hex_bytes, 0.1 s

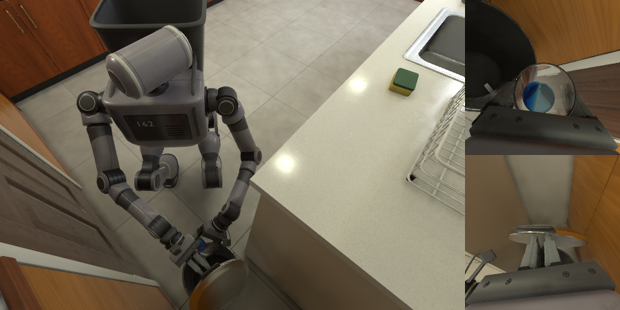R -92 860 86, 70 42 -57, -63 -1 -78, 14. L -129 987 179, -62 57 -54, -74 -65 17, 82. Camera 1427, 1 84 54, 100 -1 0

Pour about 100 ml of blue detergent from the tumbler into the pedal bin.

7417BF7888197457EEDA179E7BB75A8458008D43C3
